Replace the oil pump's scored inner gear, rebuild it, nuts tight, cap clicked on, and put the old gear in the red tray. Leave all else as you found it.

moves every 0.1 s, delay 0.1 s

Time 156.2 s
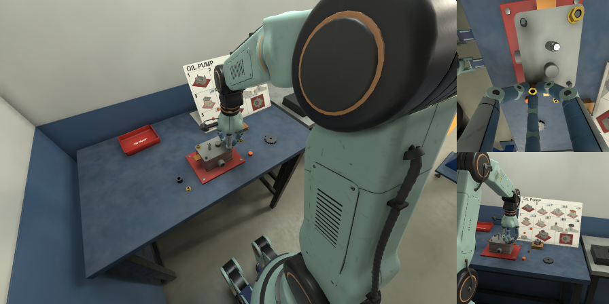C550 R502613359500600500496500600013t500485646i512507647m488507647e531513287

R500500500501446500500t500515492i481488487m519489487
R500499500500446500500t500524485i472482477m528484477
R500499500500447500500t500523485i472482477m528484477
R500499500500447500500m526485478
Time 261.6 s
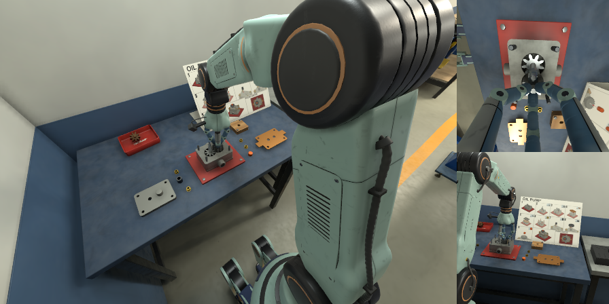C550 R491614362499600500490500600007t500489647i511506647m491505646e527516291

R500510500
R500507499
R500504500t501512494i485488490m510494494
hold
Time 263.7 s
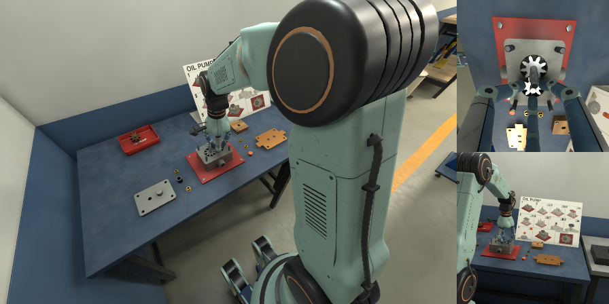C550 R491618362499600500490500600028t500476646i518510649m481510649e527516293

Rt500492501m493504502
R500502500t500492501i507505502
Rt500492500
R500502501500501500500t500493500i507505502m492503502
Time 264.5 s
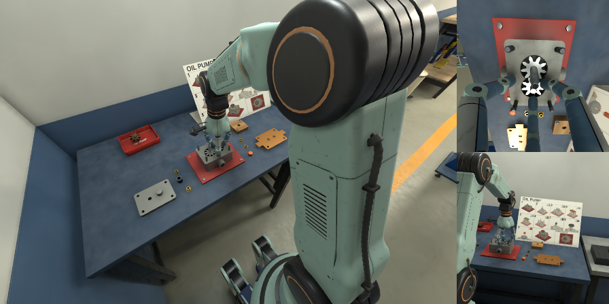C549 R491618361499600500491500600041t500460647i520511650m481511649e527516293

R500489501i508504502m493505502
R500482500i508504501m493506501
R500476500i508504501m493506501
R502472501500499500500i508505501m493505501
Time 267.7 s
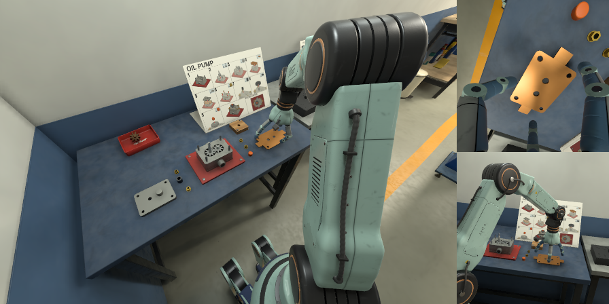C550 R553627385500600500444500583123t500462645i574543645m426543645e542523310

R500514500
R500513500
R500510500
R500506500
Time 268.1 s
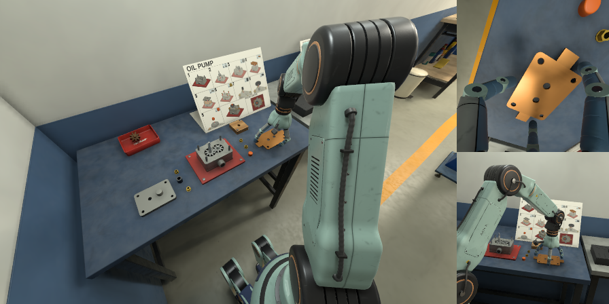C550 R553632385500600500444500583124t500462646i574543645m426543645e542525312

R500503500
R500501499
R501500499
hold
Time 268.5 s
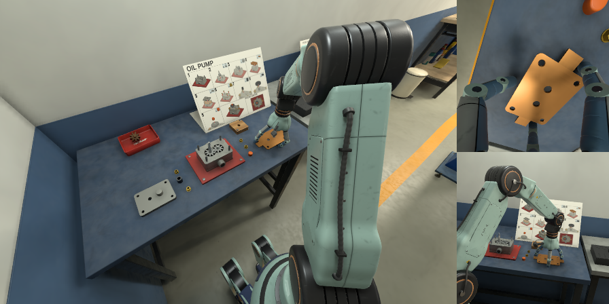C550 R553634385500600500444500583124t500462646i574543645m426543645e542525312

hold
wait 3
Rt500509501i498499500m501499500
Rt500507503i488493505m512493505
Rt500507502i488493505m512493505
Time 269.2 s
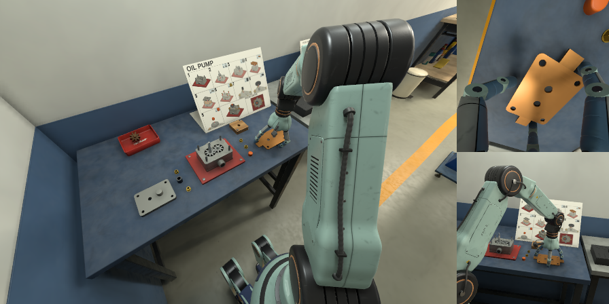C550 R553634385500600500444500583121t500464646i574543645m427543645e542525312

Rt500509501i488493504m511493504
Rt500512499i487493504m513493504
Rt500511499
Rm513493504
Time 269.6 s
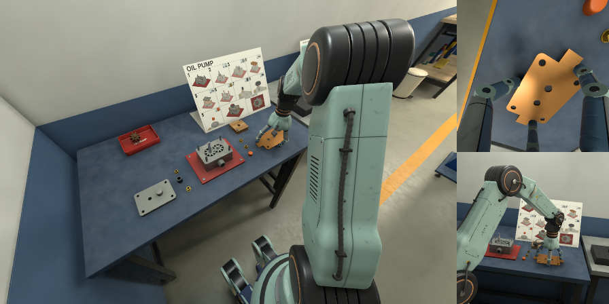C549 R553633385501600500444500583110t500469649i568539648m432539648e542525312

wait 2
R499501500
R499499500
R500496500
R500493500
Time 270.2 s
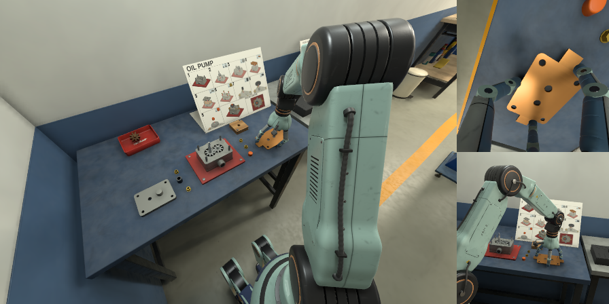C550 R553633384501600500444501583109t500469650i568539648m432539648e542525312

R500490500
R500490500
R500492500
hold
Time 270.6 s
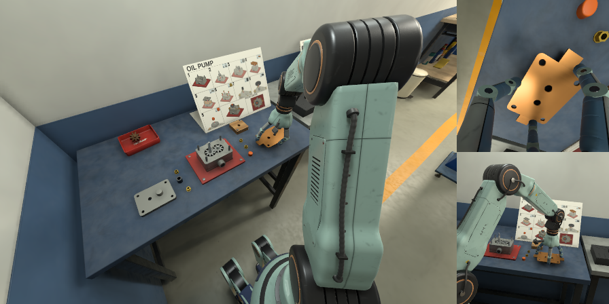C550 R553629384500600500444500583109t500469650i568539648m432539648e542524310

hold
R500499500
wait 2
R496493498
R491485496
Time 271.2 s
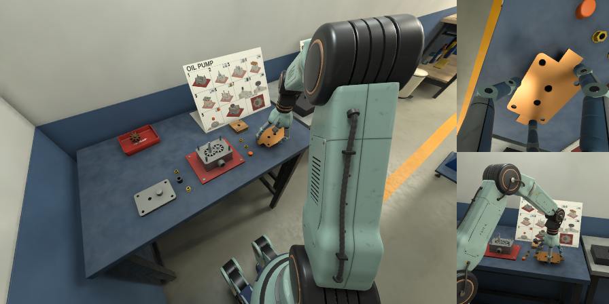C550 R553629384500600500444500583109t500469650i568539648m432539648e542524310

R484477493500500500500
R478472490
R472469487499500500500
R470469486
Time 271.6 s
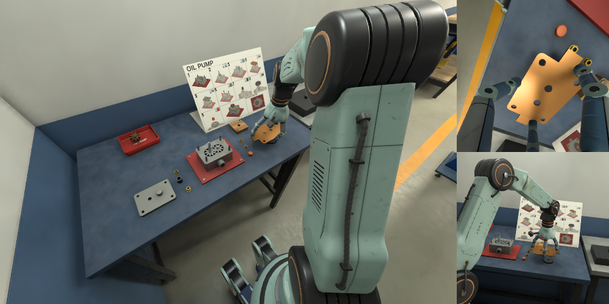C550 R545619381501600500444501583109t500469650i568539648m432539648e540520304

R468471486
R466473484499500500500
R464479483
R461484482
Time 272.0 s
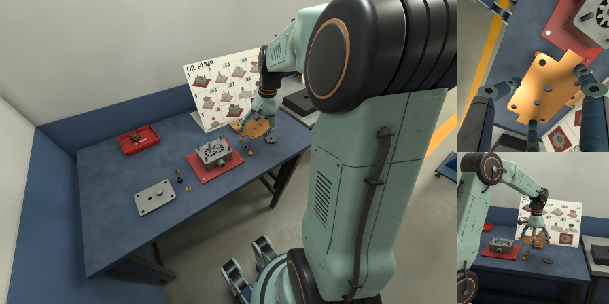C550 R531607374502600499444502583109t500469650i568539648m432539648e536515295

R460487482
R460489481499500500500
R460491481
R459492481
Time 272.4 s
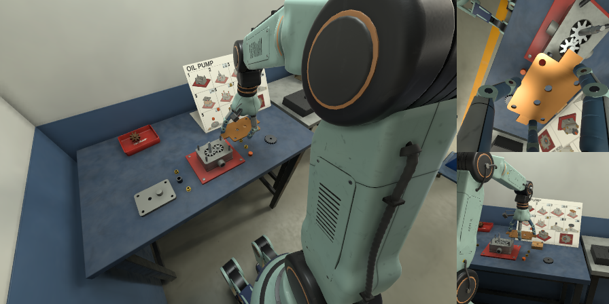C550 R513602366502600498444503583109t500469650i568539648m432539648e533513288

R460493481
R461495482499501501500
R467501485
R475506488499500500500
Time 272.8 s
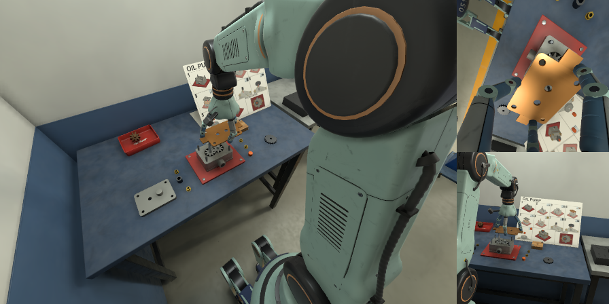C550 R496600358502600498445503583109t500469650i568539648m432539648e531512285

R484506492
R491505496
R496503498
hold
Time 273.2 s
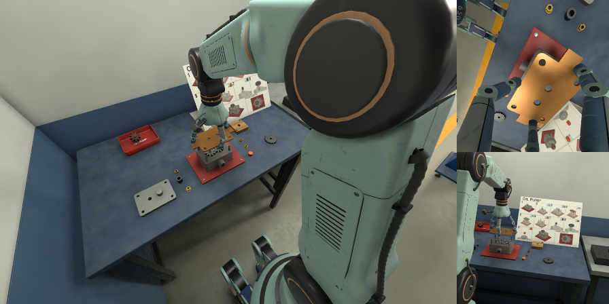C550 R490603355503600497445504583109t500469650i568539648m432539648e529513286

hold
hold
hold
R500502500
R501506500
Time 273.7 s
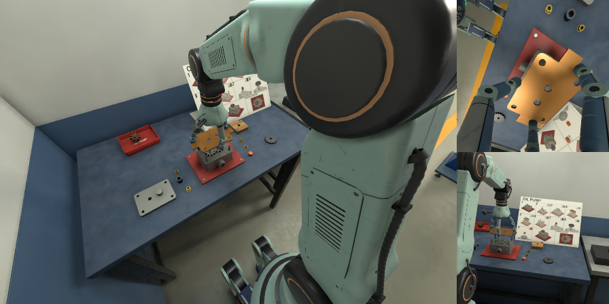C550 R490603355503600497445504583109t500469650i568539648m432539648e529513286

R501508500499501500500
R500508500
R500508501
R500508500
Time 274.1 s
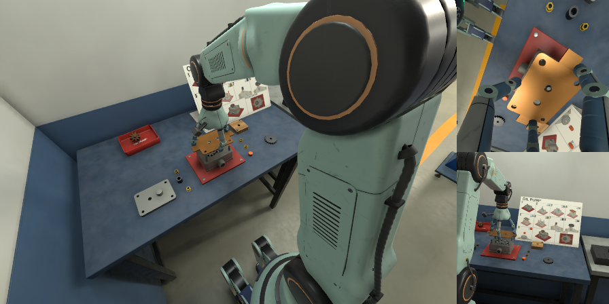C550 R490607355503600496445505584109t500469650i568539648m432539648e528514287

R500506500
R500503500
R500501500
hold
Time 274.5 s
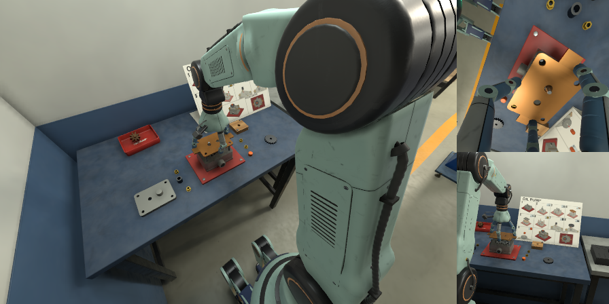C550 R490610355503600496445505584109t500469650i568539648m432539648e528514288

hold
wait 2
R500502500
R500506500
R500508499
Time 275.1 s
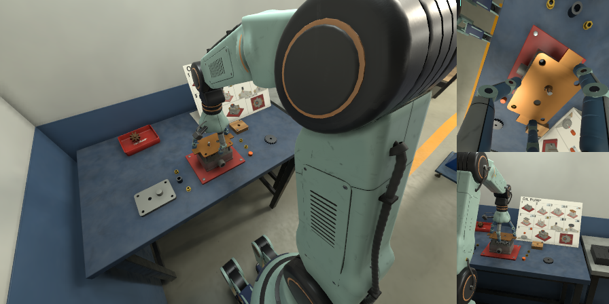C550 R490611355503600496445505584109t500469650i568539648m432539648e528514289

R500507499
R500505500501500500500
R500503500
hold
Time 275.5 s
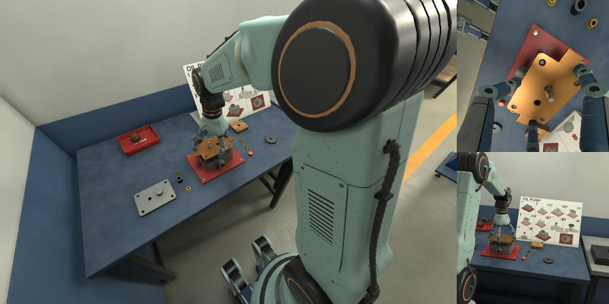C550 R490614355503600496445505584109t500469650i568540648m432539648e527515289

hold
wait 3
R501503500
R501507500
R500509500
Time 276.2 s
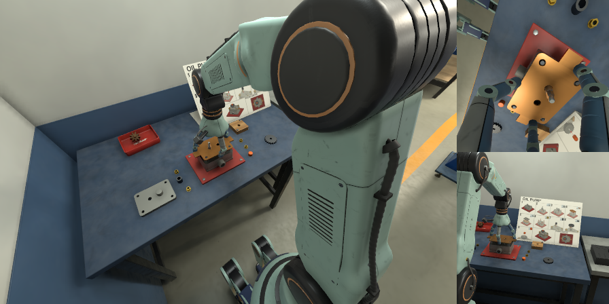C550 R490615355503600496445505584109t500469650i568539648m432539648e527515290

R500509500
R500507500
R500503500
hold
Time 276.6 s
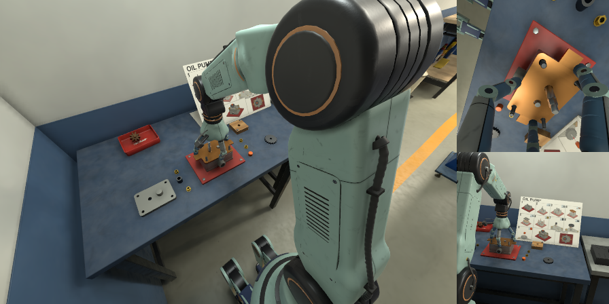C550 R490619355503600496445505583109t500470650i568539648m432540648e526516291

hold
R500500500
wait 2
Rt500491499i505503498m495503498
Rt500490499i506504498m494504498
Rt500491498i507504497m493504497
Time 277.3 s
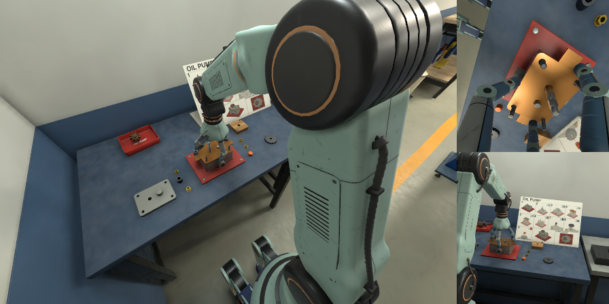C550 R490619355503600497445504584115t500466650i570540647m430540647e526516291

R500501500t500489499
Rt500494499i501500499m499500499
Rt500500499
Rt500504498
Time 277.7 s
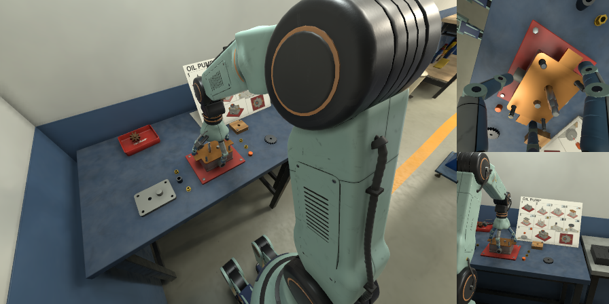C550 R490620355503600496445504584126t500458647i574543645m426543645e526516291

Rt500504498i499500500
Rt500504498
Rt500504498
Rt500504499
Rt500502499
hold
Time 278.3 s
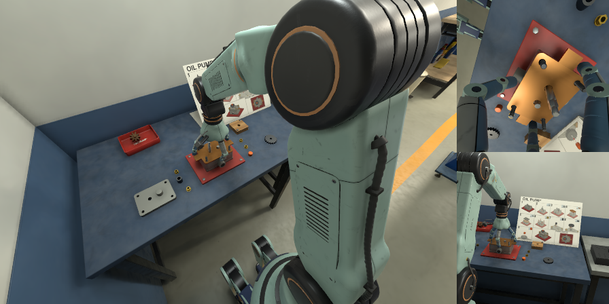C550 R490620355503600496445504584123t500463645i574543645m426543645e526516291

hold
R500499500t500499501
R500497500
R500494500
R500490500
R500486500
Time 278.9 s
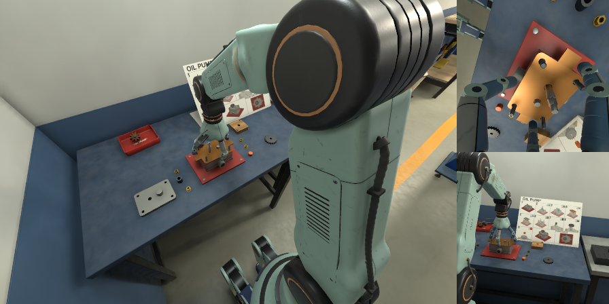C550 R490618355503600496445504584123t500462645i574543645m426543645e526516291

R500482500
R500479500
R500479500
R500481500
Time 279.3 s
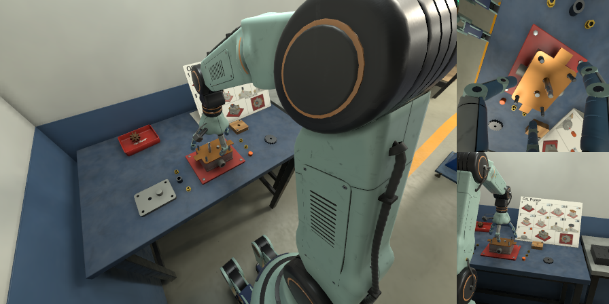C550 R490611355503600497445504584123t500462645i574543645m426543645e528514288

R500484500
R500487500
hold
R500498500
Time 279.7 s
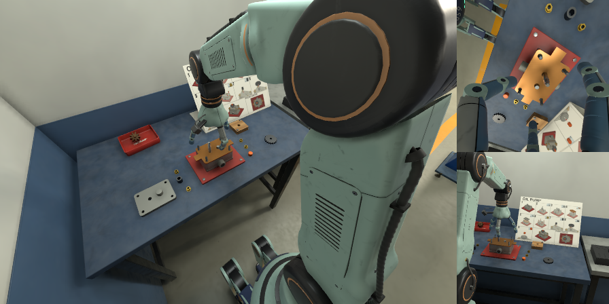C550 R490604355503600497445504584123t500462645i574543645m426543645e529513286

hold
hold
R497498498500501500500t500480501i492495501m508495501
R494496496500503500500t500486501i487492501m513492501
R491495493500504500500i488493501m512493501
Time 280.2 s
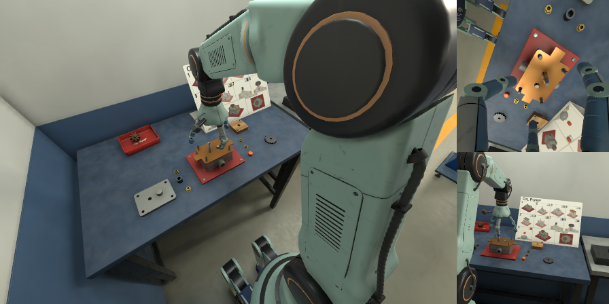C550 R490603354503600496446504584123t500457646i571541646m428541646e529513286

R487495491500505500500t500498500i489493500m511494500
R483498488500505500500t500498500i489494500m510494500
R480502486500505500500i489494500m510494500
R479505485500505501500t500487500i489494500m510494500
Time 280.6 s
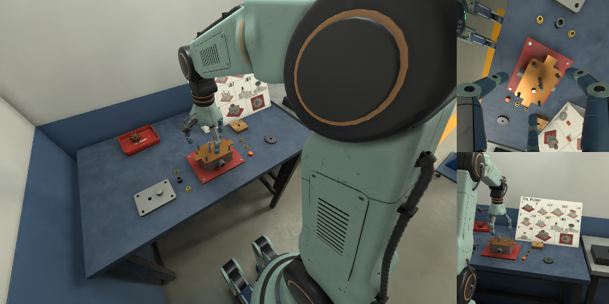C550 R485601351503600497451504587107t500447647i557533646m442533647e529513284

R480507485500505501500t500488500i489494500m511494500
R481508485501505500500i489494500m511494500
R480509485501505500500i489494500m510494500
R480508486500505501500i490494500m510494500
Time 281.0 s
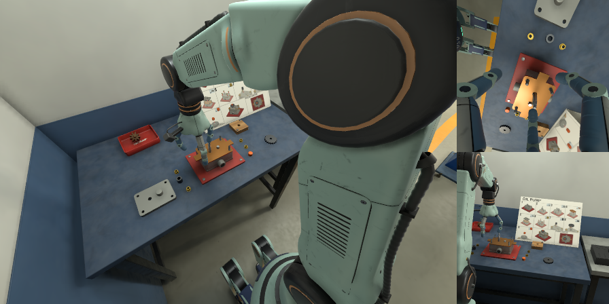C550 R475604344502600498459503591093t500435647i542524646m457525647e527513284

R481508486500505501500i490494500m510494500
R481508486500505500500i490494500m511494500
R480508485500505500500i490494500m511494500
R480509486500505501500t500505500i497498500m505497500
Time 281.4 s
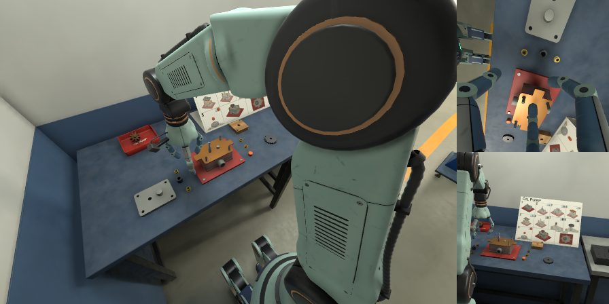C550 R468607339502600498465502594077t500435647i531518646m467519647e524514284

R481509486500505501500t500515500i495497498m506497498
R481508486500505501500t500510500i496498500m504498500
R480508486500505501500t500515500
R480509485500505500500t500512500i498499501m502499501
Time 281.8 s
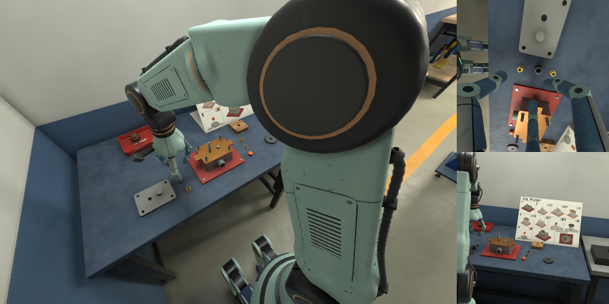C550 R458611332501600499473502596056t500446647i523513646m477513646e520515284

R481509485500505500500t500512500
R481509486501505501500t500512500
R481511487501505501500t500512500
R482513487500505501500t500512500
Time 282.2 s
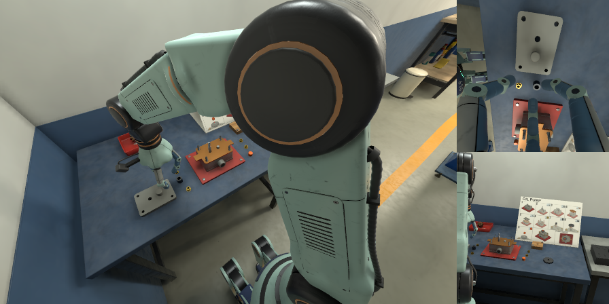C550 R450615325501600499481501598043t500461647i521513647m479513647e516517285

R484514488500505501500t500503499i496498498m504498498
R487512491500505500500t500509497i487492494m513492494
R492510494500504500500t500503499i498499499m502499499
R495507496500504501500t500509498i493496497m507496497
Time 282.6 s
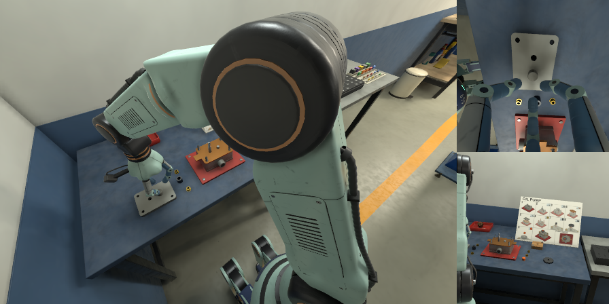C550 R442621321501600500489500599029t500472646i516510644m483510645e511519286

R497504497t500500501i508504503m492504503
R499502499500501500500t500501500i500500501m500499500
Rt500498502i507504503m493504503
hold
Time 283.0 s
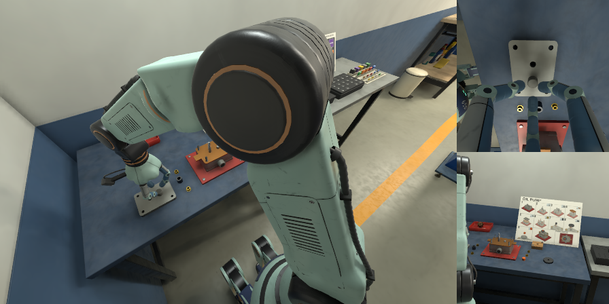C550 R441623319500600500492500600026t500476645i517510645m483509645e509520286

hold
hold
R500503500500501500500
R500507500
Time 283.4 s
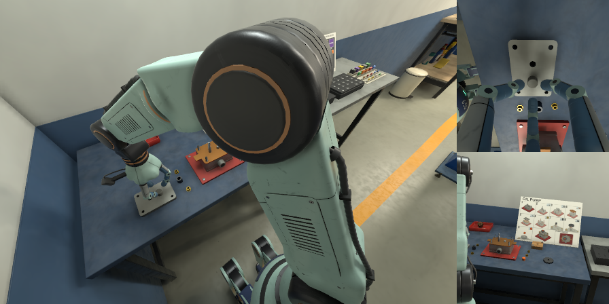C550 R441623319500600500492500600032t500475647i520512646m479512647e509520286

R500512500
R500514500
R501512500
R501509500
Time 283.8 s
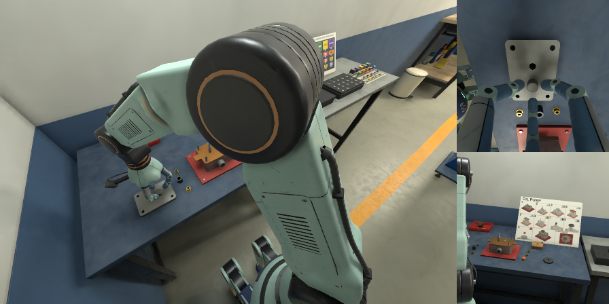C550 R441627319500600500493500600033t500475647i521512646m479512647e508521287

R500506500
R500504500
hold
hold
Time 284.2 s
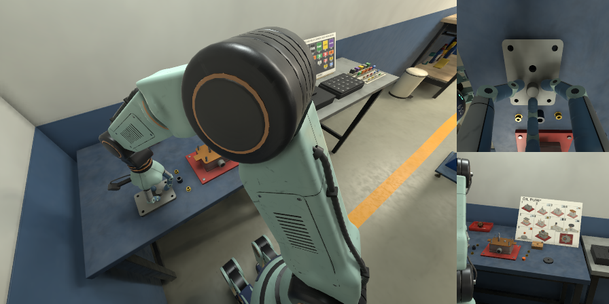C550 R441630319500600500493500600033t500475647i521512646m479512647e507522287

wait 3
Rt500505500i496498500m504498500
hold
Rt500505500i496498500m505497500
Rt500505500i496498500m505497500
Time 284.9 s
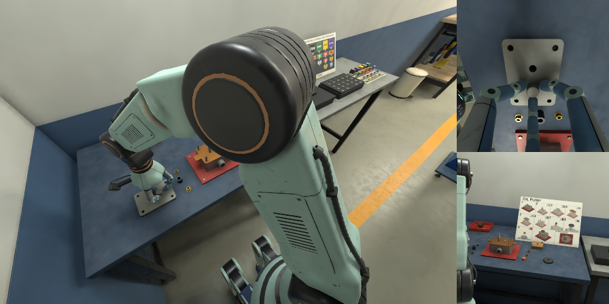C550 R441630319500600500493500600025t500480647i518510646m482510647e507522287

Rt500505500i496498500m505497500
Rt500501500i496497500m505497500
Rt500502499i499499499m501499499
Rt500508496i491494495m509495495
Rt500515493i483490490m517490489
Rt500519490i478487486m522487485
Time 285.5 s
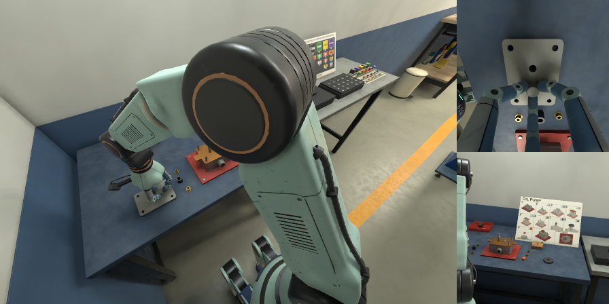C550 R441630319500600500493500600017t500483647i515509646m487508646e507522287

R500499500m521488486
R500497500
R500493500
R500490500
R500487500
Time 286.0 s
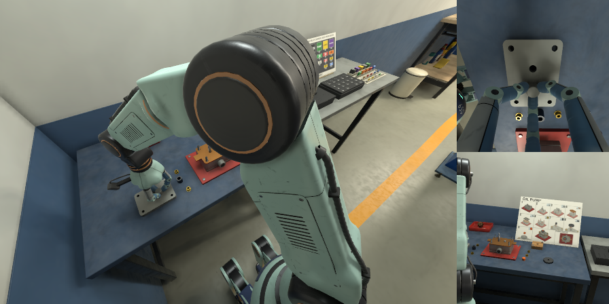C550 R441629319500600500493500600015t500484646i514508646m487507646e507521287

R500482500
R502479502
R507477506
R513473511
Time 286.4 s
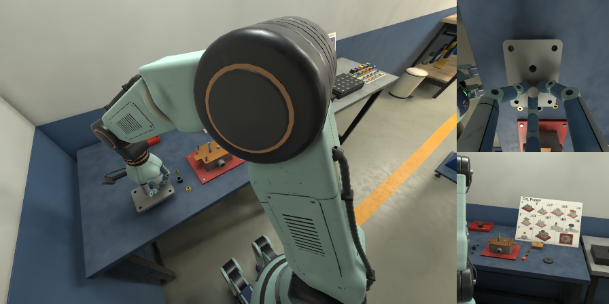C550 R442623320500600500493500600015t500484646i514508646m488507646e510519286

R518466516
R523464519
R526465522
R528469525
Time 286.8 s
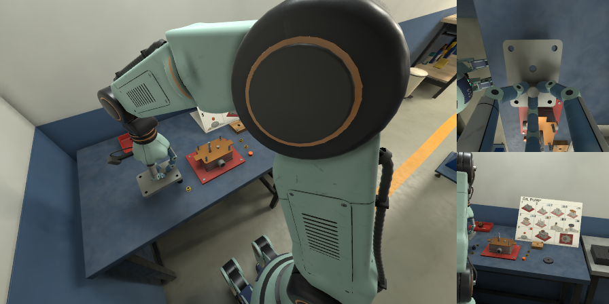C550 R451607327500600500493500600015t500484646i514508646m488507646e518516284

R531474527
R534480529
R536485530
R537489531
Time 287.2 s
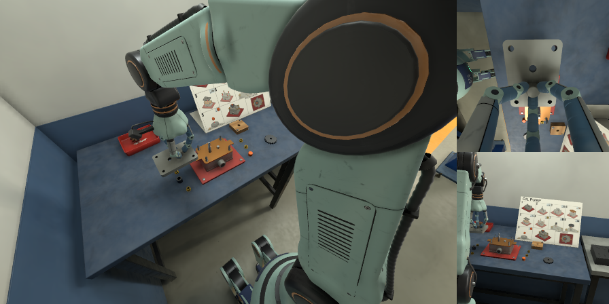C550 R465597339500600500493500600015t500484646i514508646m488507646e525513282

R537493532
R537495532
R537497531
R532501527
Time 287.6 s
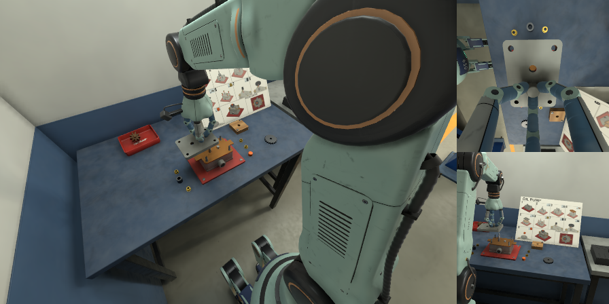C550 R479595351500600499493501600015t500484646i514508646m488507646e528512284

R524506520501501500500
R515508513m519488488
R509506507
R505503504
